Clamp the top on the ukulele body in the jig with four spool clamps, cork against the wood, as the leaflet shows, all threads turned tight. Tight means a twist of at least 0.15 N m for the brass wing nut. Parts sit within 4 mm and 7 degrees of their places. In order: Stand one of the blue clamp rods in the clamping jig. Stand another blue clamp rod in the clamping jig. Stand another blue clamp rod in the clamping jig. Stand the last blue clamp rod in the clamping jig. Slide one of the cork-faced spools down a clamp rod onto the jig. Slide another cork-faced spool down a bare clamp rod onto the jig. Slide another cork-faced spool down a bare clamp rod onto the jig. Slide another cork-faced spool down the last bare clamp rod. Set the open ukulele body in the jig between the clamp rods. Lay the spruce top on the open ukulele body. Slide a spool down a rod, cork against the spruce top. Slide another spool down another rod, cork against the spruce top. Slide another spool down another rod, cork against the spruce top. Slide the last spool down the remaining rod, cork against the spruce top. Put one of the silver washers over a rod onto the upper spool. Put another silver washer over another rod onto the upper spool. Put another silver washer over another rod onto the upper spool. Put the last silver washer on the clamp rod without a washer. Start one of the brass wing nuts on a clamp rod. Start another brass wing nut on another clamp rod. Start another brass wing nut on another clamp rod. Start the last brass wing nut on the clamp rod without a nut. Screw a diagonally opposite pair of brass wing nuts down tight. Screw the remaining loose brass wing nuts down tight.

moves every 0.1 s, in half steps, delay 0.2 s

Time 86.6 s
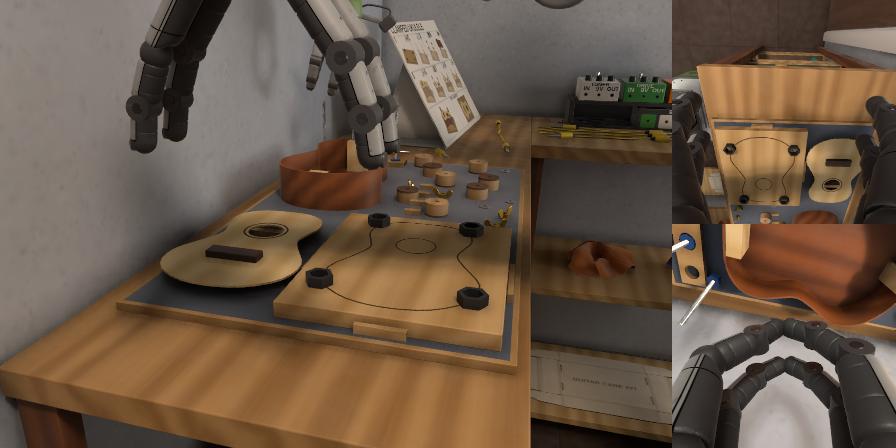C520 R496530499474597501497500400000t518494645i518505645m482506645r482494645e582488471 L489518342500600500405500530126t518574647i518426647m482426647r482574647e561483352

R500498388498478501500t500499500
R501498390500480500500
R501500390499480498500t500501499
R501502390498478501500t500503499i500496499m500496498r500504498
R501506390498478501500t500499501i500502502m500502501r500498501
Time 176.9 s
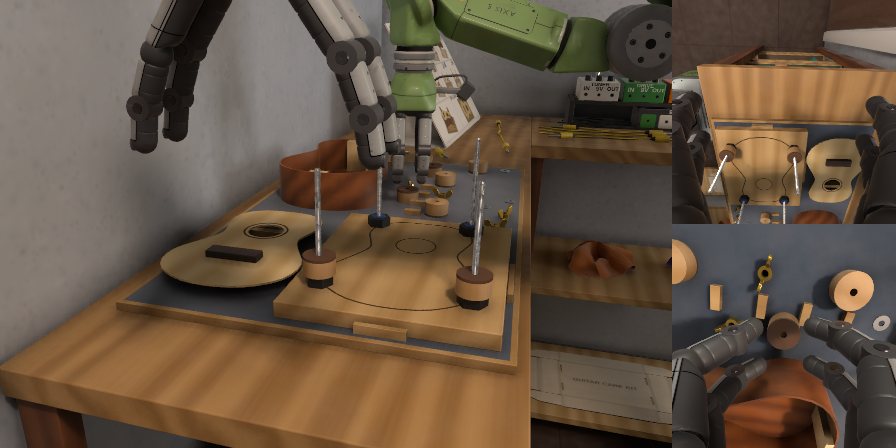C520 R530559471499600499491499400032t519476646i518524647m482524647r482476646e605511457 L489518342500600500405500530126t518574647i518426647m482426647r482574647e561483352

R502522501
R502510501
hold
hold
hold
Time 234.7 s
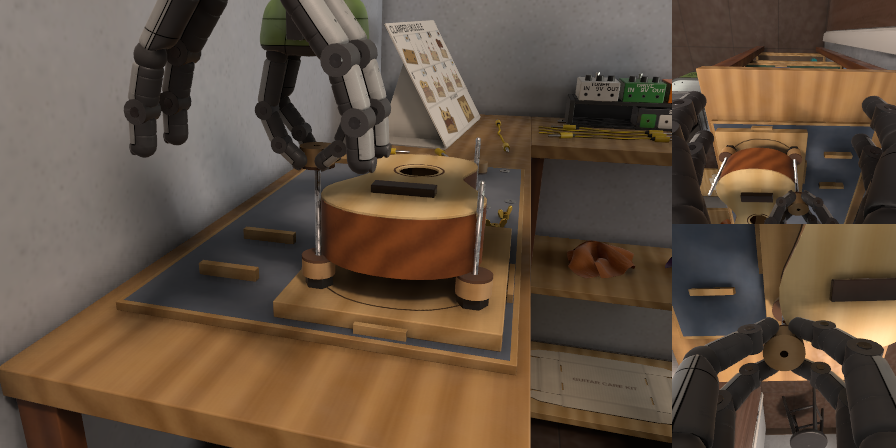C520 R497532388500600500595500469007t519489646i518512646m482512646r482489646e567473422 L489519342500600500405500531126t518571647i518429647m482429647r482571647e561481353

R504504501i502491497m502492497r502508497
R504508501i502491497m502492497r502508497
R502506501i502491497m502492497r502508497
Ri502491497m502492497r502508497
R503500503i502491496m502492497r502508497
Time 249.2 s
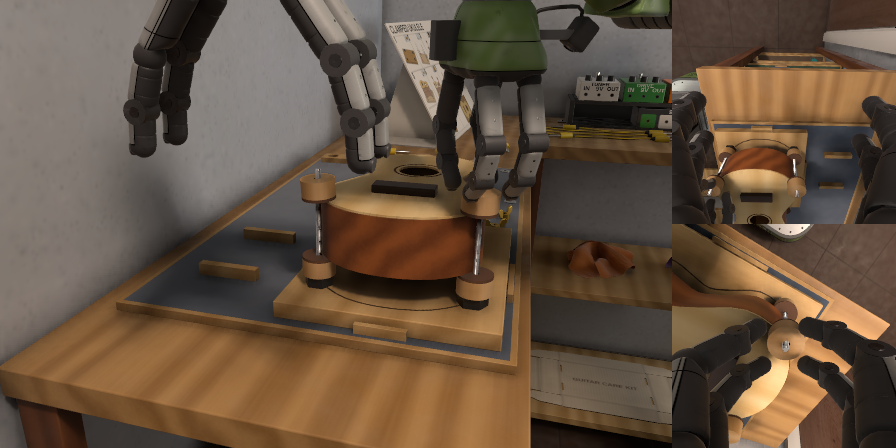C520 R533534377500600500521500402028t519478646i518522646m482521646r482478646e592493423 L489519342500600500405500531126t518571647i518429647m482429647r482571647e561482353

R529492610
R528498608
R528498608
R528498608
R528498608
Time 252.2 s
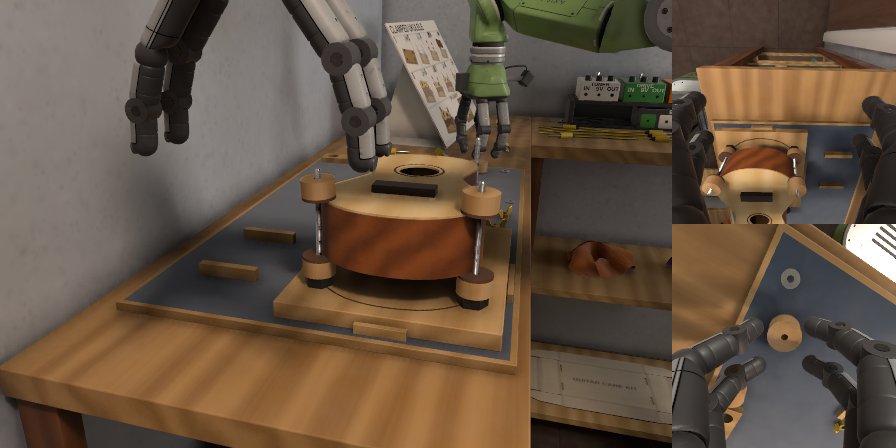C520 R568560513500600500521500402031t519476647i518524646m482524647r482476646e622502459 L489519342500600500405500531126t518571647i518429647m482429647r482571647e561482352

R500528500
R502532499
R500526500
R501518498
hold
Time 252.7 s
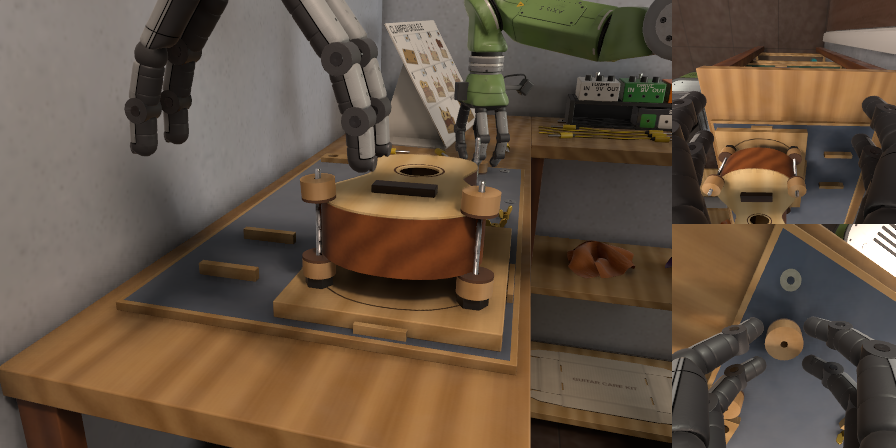C520 R567564513500600500521500402031t519476647i518524646m482524647r482476646e622505459 L489518342500600500405500531126t518571647i518429647m482429647r482571647e560482352

hold
hold
Rt500506500i500495500m500494500r500505500
hold
Rt500506499i500495500
Rt500506499i500495500m500494499r500505500
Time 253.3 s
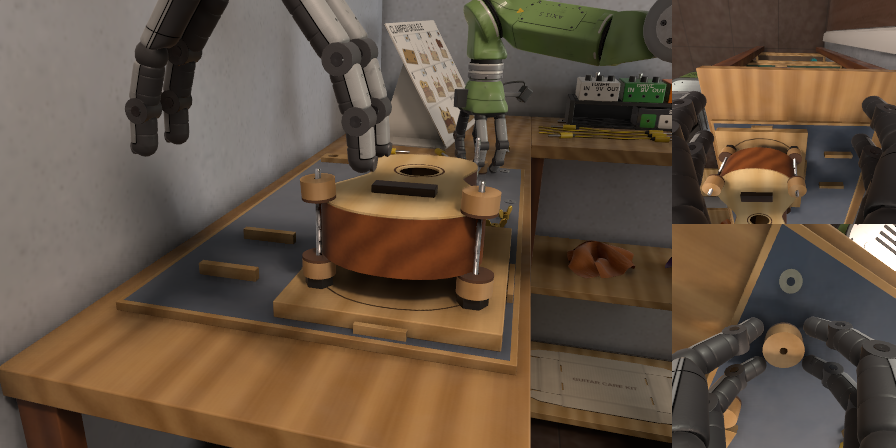C520 R567566513500600500521500402030t519477647i518523646m482523647r482476646e622505459 L489519342500600500405500531126t518571647i518429647m482429647r482571647e560482352

Rt500506500i500495500m500494500r500505500
Ri500495500
Rt500504500i500495500m500495500r500505500
Rt500499500i500495500m500500499r500505500
Ri500499500r500505500
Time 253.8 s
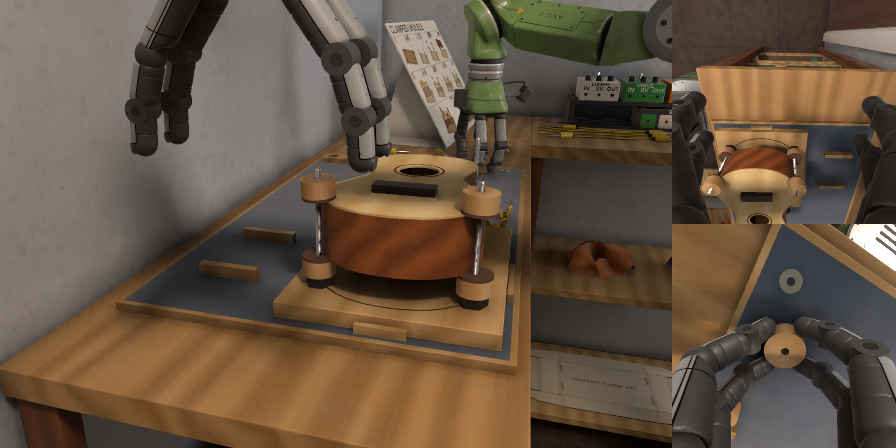C520 R567566513500600500521500402013t519487647i518516647m482514647r482484646e622505459 L489519342500600500405500531126t518571647i518429647m482429647r482571647e560482352

Rm500501500r500502500
Rt500506498i500495498m500493498r500504498
Rt500509497i500489496m500487496r500509496
Rm500488496
Rm500490497
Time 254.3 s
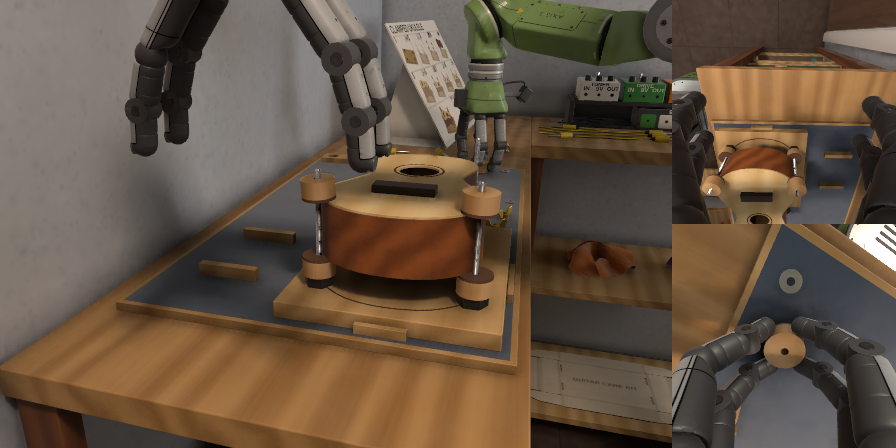C520 R567566513500600500521500402011t519487647i518514647m482514647r482488647e622505459 L489519342500600500405500531126t518571647i518429647m482429647r482571647e560482352

R502488499m500492497
R499468496
R485456475t499506498
R463454444
R448458418i500490496m500492497r500509496
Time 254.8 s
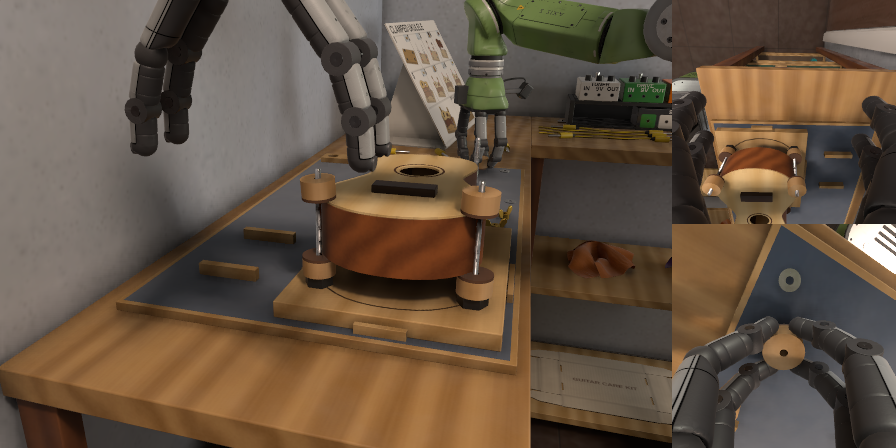C520 R567564513500600500521500402007t519489646i518512646m482511646r482488646e622505459 L489519342500600500405500531126t518571647i518429647m482429647r482571647e560482352

R442460410t499507497i500489495m500490496r500511495
R442460410t499508497i500488495m500489496r500512495
R442458410t499509496i500487494m500488495
R442460410r500512495
R442460410
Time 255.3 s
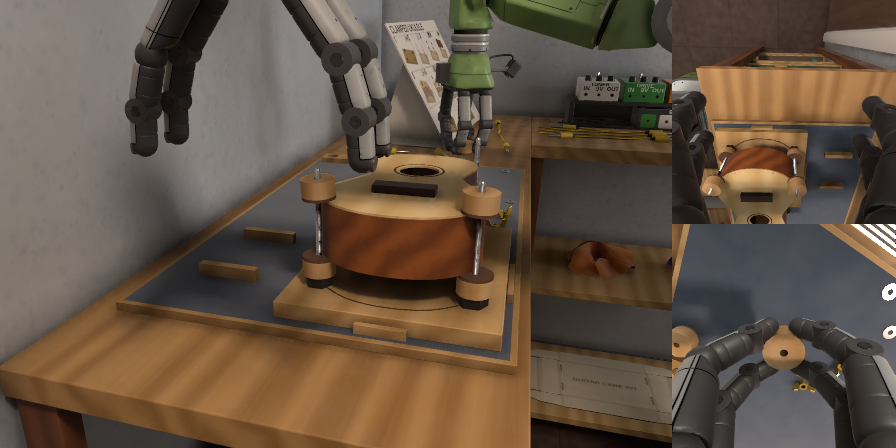C520 R554553493500600501521501402007t519489646i518512646m482511646r482488646e621503457 L489519342500600500405500531126t518571647i518429647m482429647r482571647e560482352

R440460410i500488495
R442460410
R442458412
R442458412
R442458412
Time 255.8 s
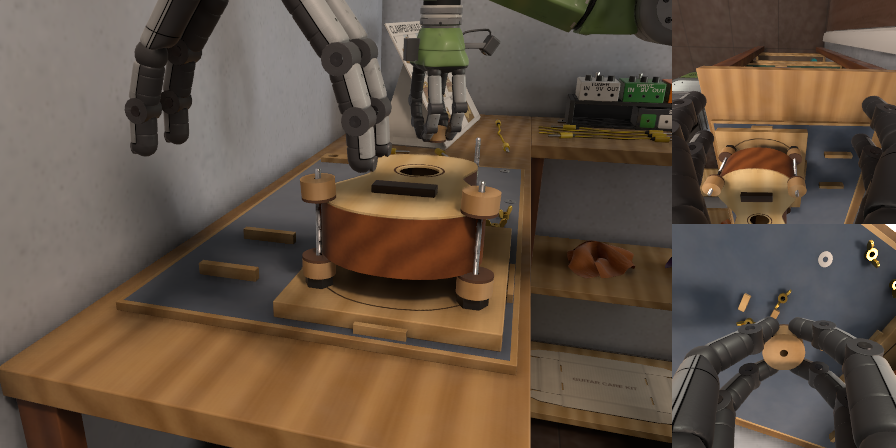C520 R538542470500600501521500402007t519489646i518512646m482511646r482488646e611499455 L489519342500600500405500531126t518571647i518429647m482429647r482571647e560482352

R442458410
R442460412
R442458412
R448464418
R455472429
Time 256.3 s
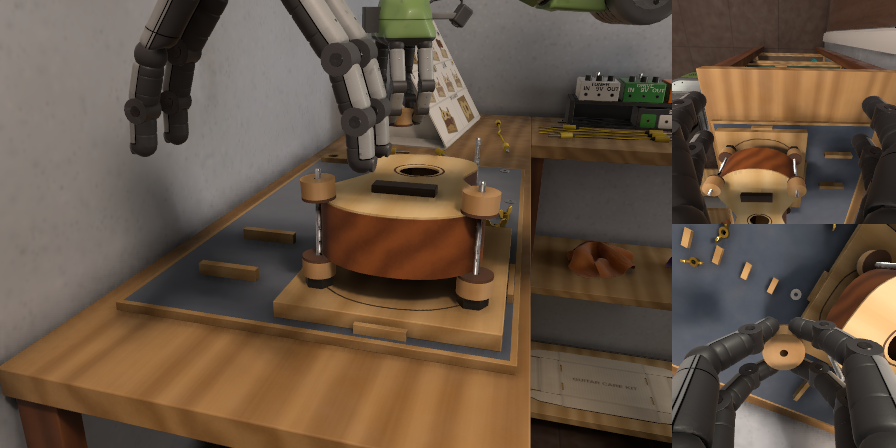C520 R522532446501600500521500402007t519489646i518512646m482511646r482488646e595492450 L489519342500600500405500531126t518571647i518429647m482429647r482571647e561482352

R471482452
R489492480
hold
hold
hold
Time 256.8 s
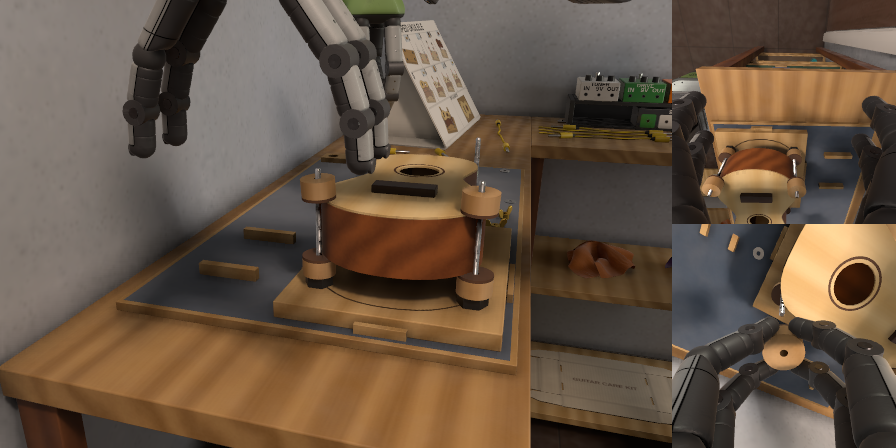C520 R511526430501600500521500402007t519489646i518512646m482511646r482488646e583487444 L489519341500600500405500531126t518571647i518429647m482429647r482571647e561482352

R502498501
R504500501
R516512504
R527526508
R525528508
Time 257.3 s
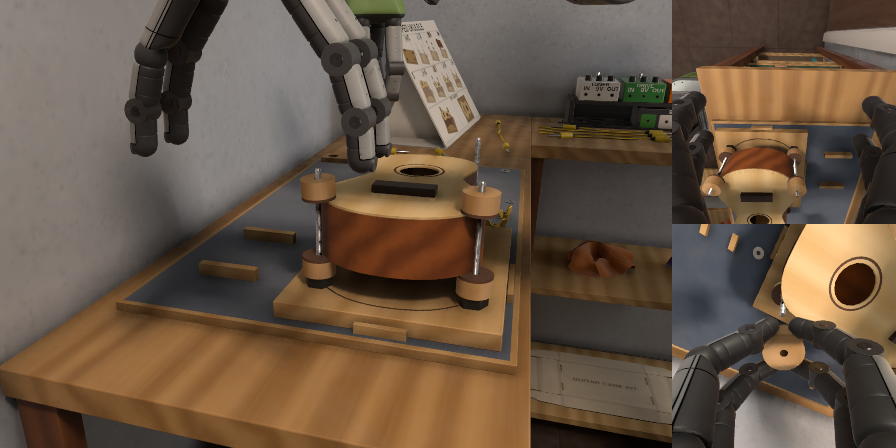C520 R511526431500600500521500402007t519489646i518512646m482511646r482488646e584487444 L489519342500600500405500531126t518571647i518429647m482429647r482571647e561482352

R514520505
R507512502
hold
hold
Ri501488495m501488495r501511495
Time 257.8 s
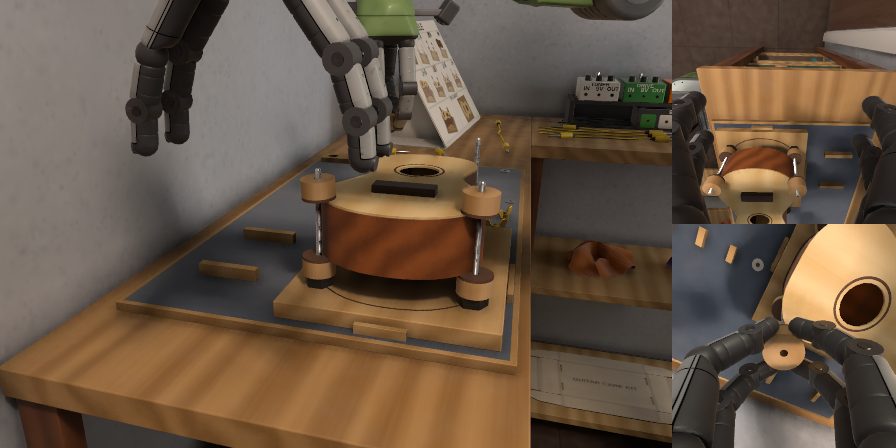C520 R515532432500600500521500402007t519489646i518512646m482511646r482488646e588492445 L489519342500600500405500531126t518571647i518429647m482429647r482571647e561482352

hold
hold
R503500503
R502504501
R502508501
R502506501
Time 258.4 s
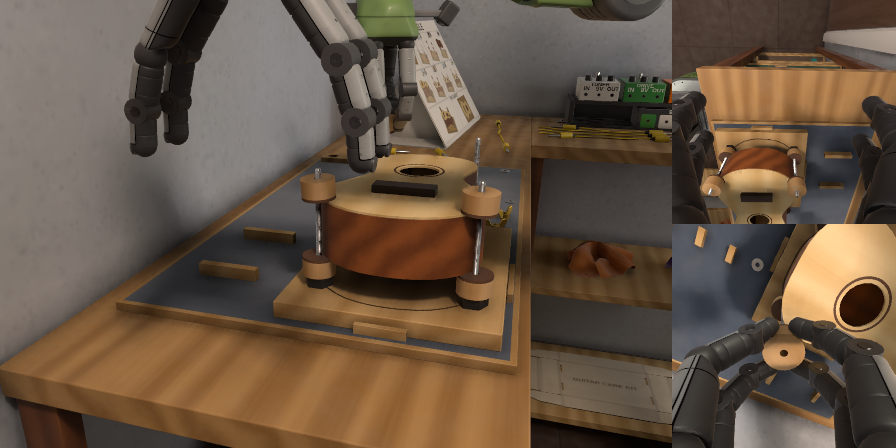C520 R515532432500600500521500402007t519489646i518512646m482511646r482488646e588492445 L489519342500600500405500531126t518571647i518429647m482429647r482571647e561482352

hold
Ri501488495m501488495r501511496
hold
R502502501
R502514501i501488495m501488495r501512495
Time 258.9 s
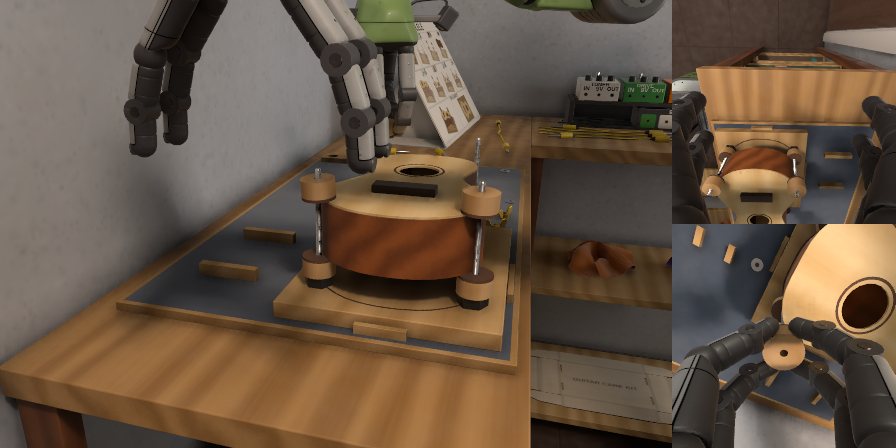C520 R515533432500600500521500402007t519489646i518512646m482511646r482488646e588493445 L489519342500600500405500531126t518571647i518429647m482429647r482571647e561482352

R502528501
R502530501i501488495m501488495r501512495
R502522501i501488495m501488495r501512495
R502510501i501488495m501488495r501512495
Ri501488495m501488495r501511495e507484502
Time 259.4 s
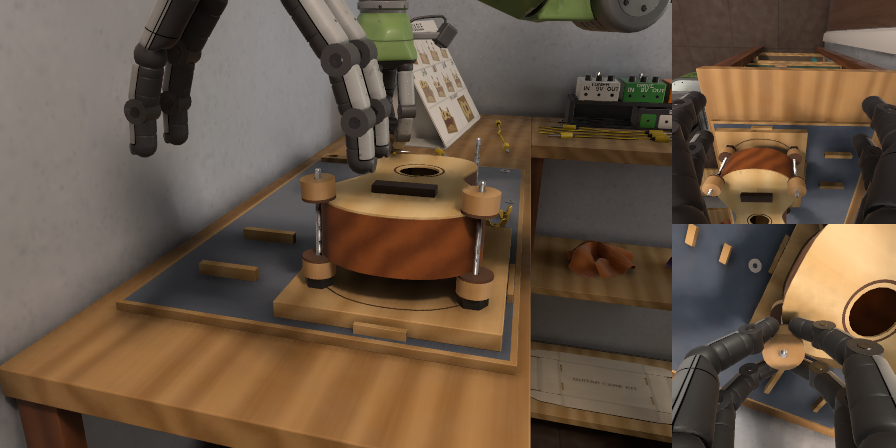C520 R515539432500600500521500402007t519489646i518512646m482511646r482488646e589495445 L489519342500600500405500531126t518571647i518429647m482429647r482571647e561482352

Ri501488495m501488495r501511495
Rt498509496i501488495m501488495r501511495
Ri501488495m501488495r501511496
Rt499507497i501491496m501491496r501508497
Rt500502499i500497499m500497499r500503499
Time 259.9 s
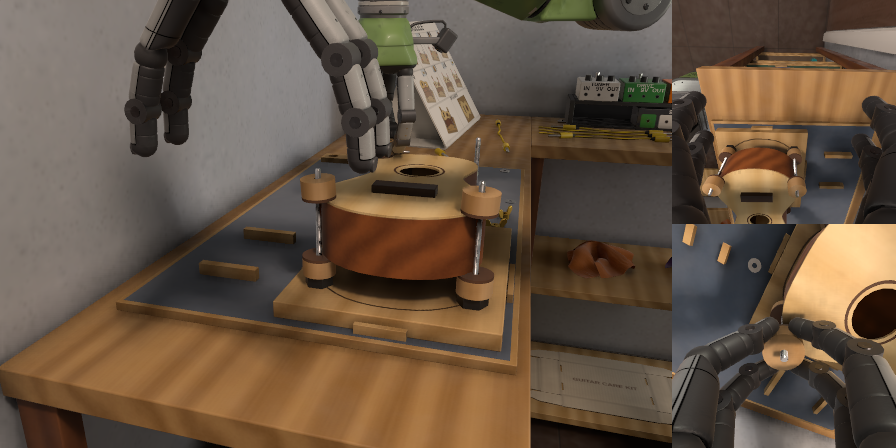C520 R515540432500600500521500402006t519489646i518512646m482511646r482488646e589495445 L489519342500600500405500531126t518571647i518429647m482429647r482571647e561482352

R502500501500502500500t500499500i500501500m500501500r500499500
Rt500499500i500501500m500501500r500499500
R502498501500498500500t500498500i500502500m500502500r500498500
Rt500498500i500502500m500502500r500498500
R502492501t500494500i500506500m500506500r500494500
R505468505t499488500i500512500m500512500r500489500
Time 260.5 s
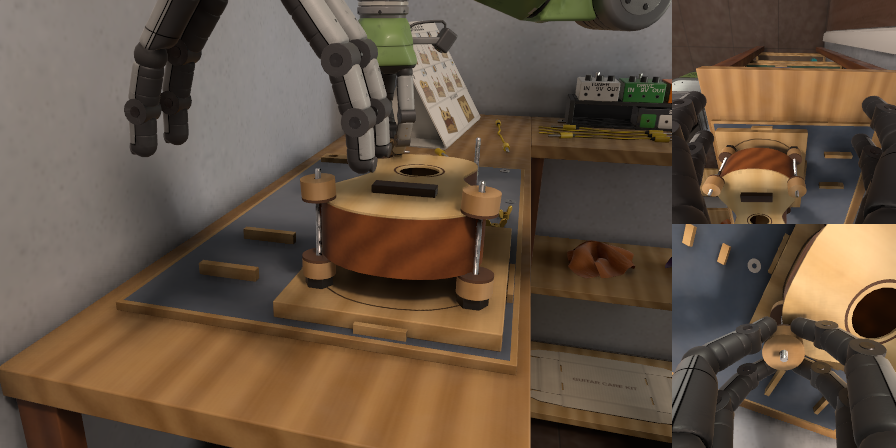C520 R515539432500600500521500402011t519487647i518514646m482513646r482486646e589495445 L489519342500600500405500531126t518571647i518429647m482429647r482571647e561482352

R508446514501502502500t499491500i500509500m500510500r500491500
R517454549501506502500i500505500m500506500
R528478584500510500500r500498500
R533504603499512498500
R532522607499512498500
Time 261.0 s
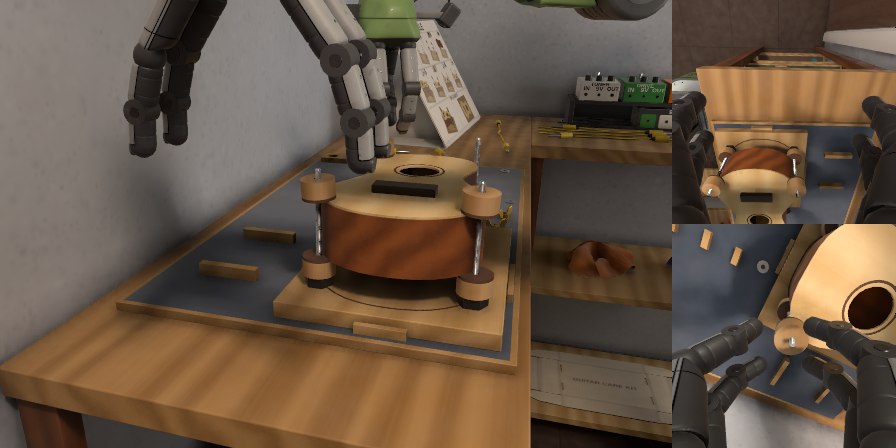C520 R517532436499600500520500402032t518476647i518524646m482524646r482476646e590491446 L489519341500600500405500531126t518571647i518429647m482429647r482571647e561482352

R532530607500512500500
R533532605502514499500
R533532603502514499500
R533532603502512499500
R533530603500512500500
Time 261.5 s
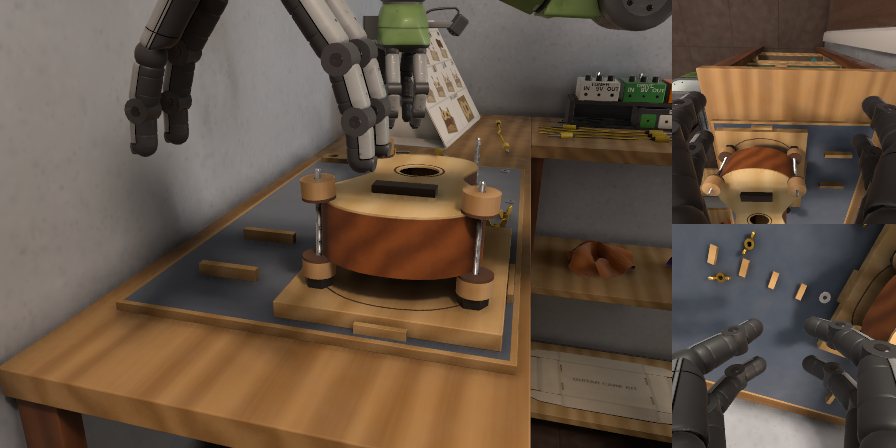C520 R525537463500600499508499400032t518476647i518524646m482524647r482476647e599495455 L489519342500600500405500531126t518571647i518429647m482429647r482571647e561482352

R533532603502512499500
R533532605502514499500
R533530603502514501500
R533530603502512501500
R533532603502512499500
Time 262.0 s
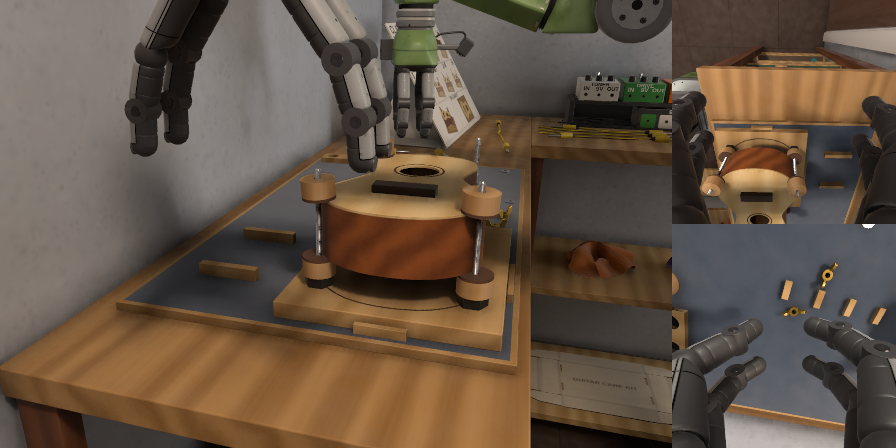C520 R534546493500600499495499400032t518476647i518524646m482524647r482476647e604500464 L489519342500600500405500531126t518571647i518429647m482429647r482571647e561482352

R531532604502512499500
R530532600502512499500
R527536582502510501500
R519536559502508501500
R510524530
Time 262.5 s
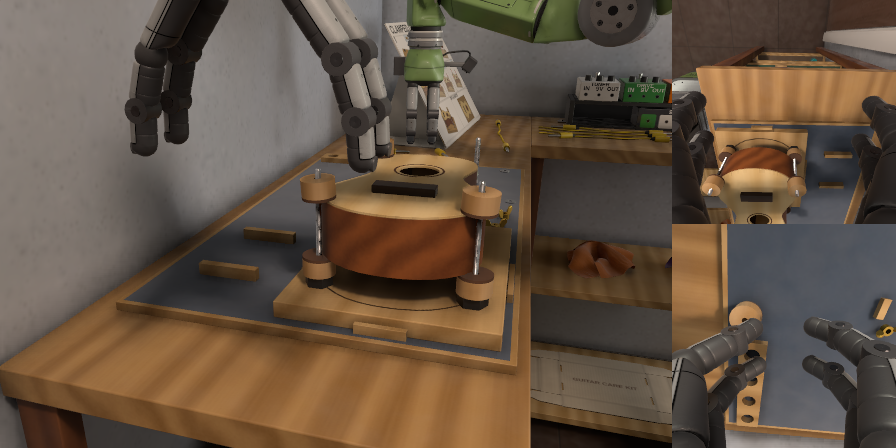C520 R541554518500600499486499401032t518476647i518524646m482524647r482476647e603501472 L489519342500600500405500531126t518571647i518429647m482429647r482571647e561482352

hold
R504500499
R501498498500500500500
R502498499
hold
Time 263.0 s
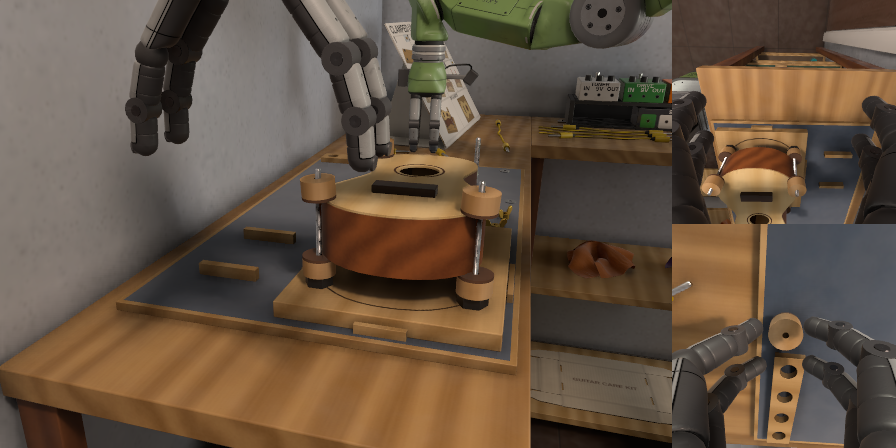C520 R544559526500600500482500402032t518476647i518524646m482524647r482476647e603502475 L489519342500600500405500531126t518571647i518429647m482429647r482571647e561482352

R502500499
R501512498
R501526498
R501532498
R502528499
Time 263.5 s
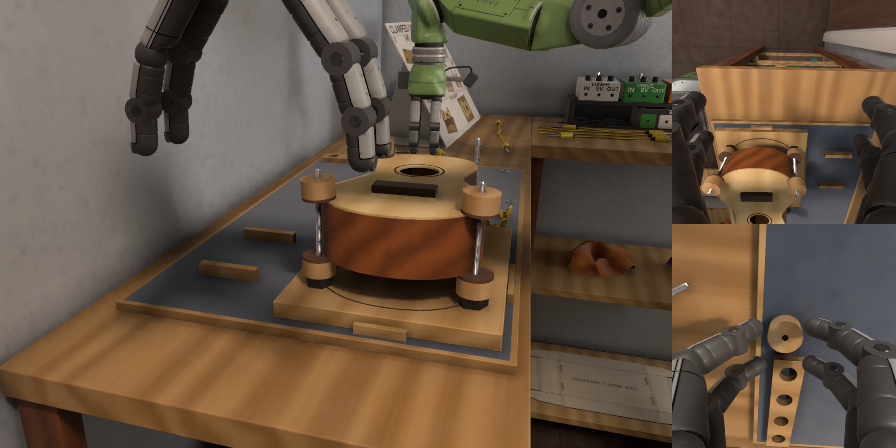C520 R544561526500600500482500402032t518476647i518524646m482524647r482476647e603502475 L489519342500600500405500531126t518571647i518429647m482429647r482571647e561482352

R500516500
R502506499
hold
hold
hold
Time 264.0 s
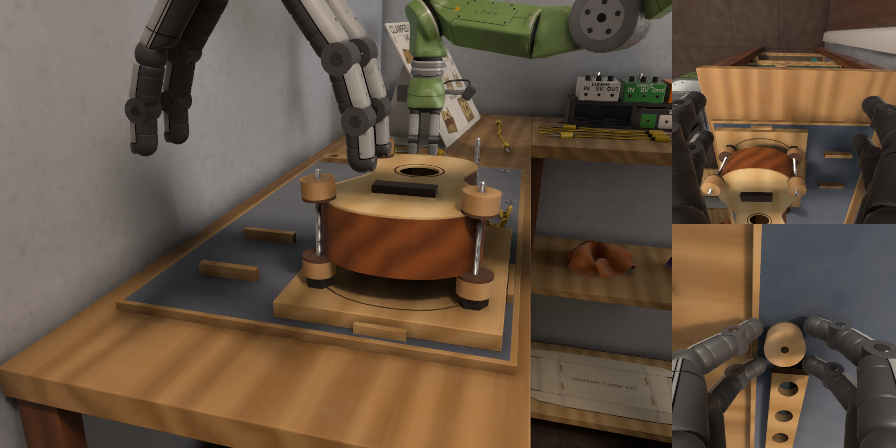C520 R544566526500600500482500402032t518476647i518524646m482524647r482476647e602503475 L489519342500600500405500531126t518571647i518429647m482429647r482571647e561482352

hold
Rt500505500i500495500m500495500r500505500
hold
Rt500505500
Rt500505500i500495500m500495500r500505500
Rt500505500i500495500m500495500r500505500
Rt500505500i500495500m500495500r500505500
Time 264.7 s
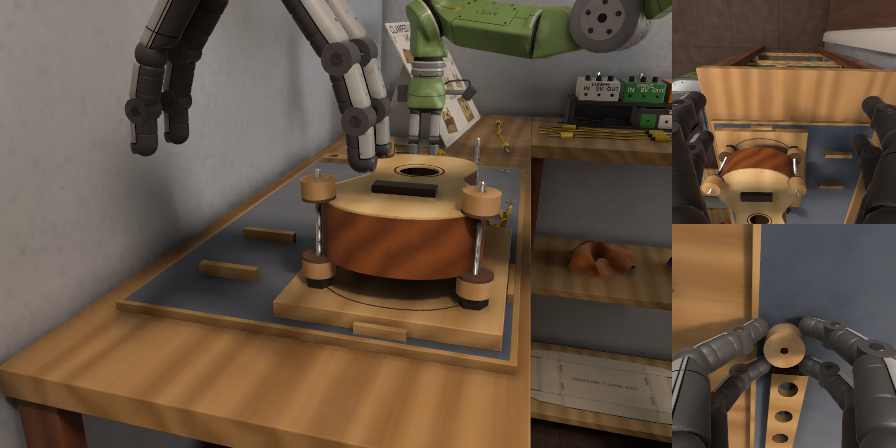C520 R544566526500600500482500402022t518481647i518519646m482519646r482480646e603503475 L489519342500600500405500531126t518571647i518429647m482429647r482571647e561482352

Rt500505500i500495500m500495500r500505500
Rt500505500i500495500m500495500r500505500
Rt500501500i500495500m500498500r500505500
Rt500502499i500497499m500498499r500502499
Rt500505498i500493497m500492497r500507497
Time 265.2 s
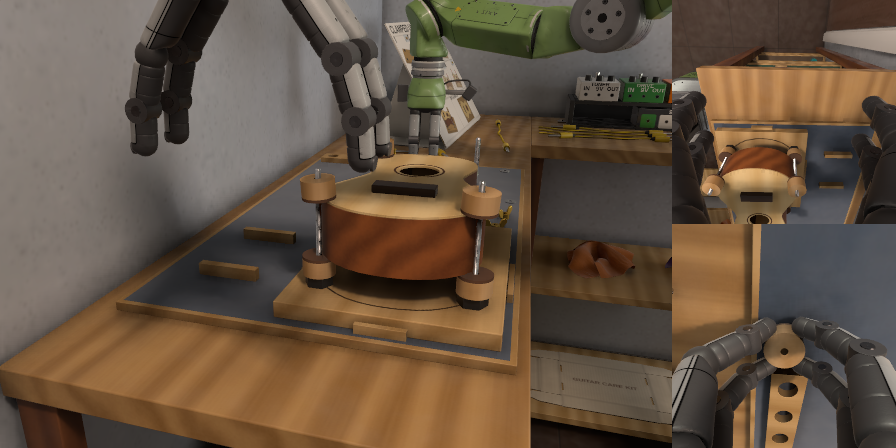C520 R544566526500600500482500402011t518487647i518514647m482514647r482486647e603503475 L489519342500600500405500531126t518571647i518429647m482429647r482571647e561482352

Rt500509496i500489495m500487495r500511495
R501488498t500510496i500487494m500486494r500513494
R501470496
R500458475m500489495
R499456440500498500500
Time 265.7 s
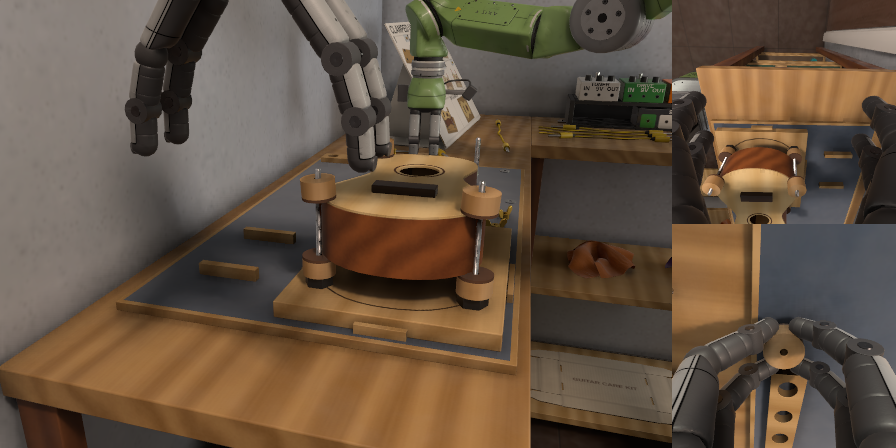C520 R544566525500600500482500402007t519489646i518512646m482511646r482488646e603503475 L489519342500600500405500531126t518571647i518429647m482429647r482571647e561482352

R500462411500496500500
R499462399500496500500
R498464397499496498500
R496464398499496498500
R497464400498496501500
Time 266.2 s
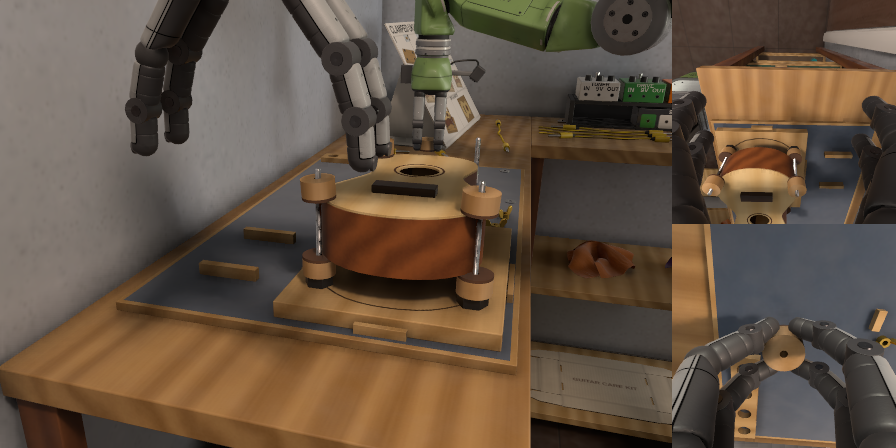C520 R543555509499600501484500401006t519489646i518512646m482511646r482488646e607503467 L489519342500600500405500531126t518571647i518429647m482429647r482571647e561482352

R497464400498496501500
R499464399498496499500
R498464397498496499500
R498464397498496501500
R496464398498496501500
